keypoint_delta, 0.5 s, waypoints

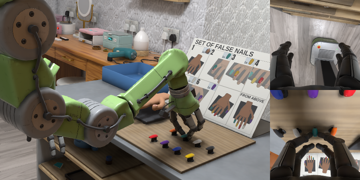R 205 451 1068, 33 91 27, -64 1 77, 11, tips 18 -13 147, 18 14 147, -18 9 145, -18 -9 145. L -268 563 1135, -1 100 -1, 72 0 -69, 126, tips 18 74 147, 18 -74 147, -18 -74 147, -18 74 147. Base. Camera 1246, 2 29 96, 100 -7 0

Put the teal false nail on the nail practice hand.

R493467507493500508507500491t500503499i500496499m500499500r500501500 L500500500t500500500r500500500 B500500500
